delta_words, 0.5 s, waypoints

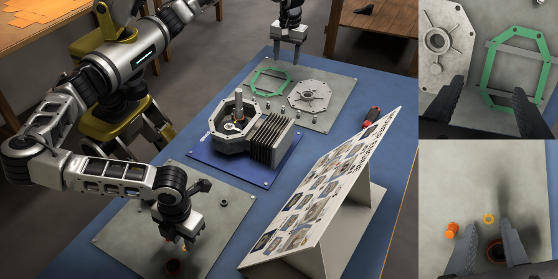R -115 717 419, -1 100 0, 84 1 -54, 28. L 219 621 1045, -1 100 0, -85 0 53, 60. Base. Camera 1577, -5 68 73, 100 7 0

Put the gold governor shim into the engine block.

R down 22 tipaway 0 L right 0
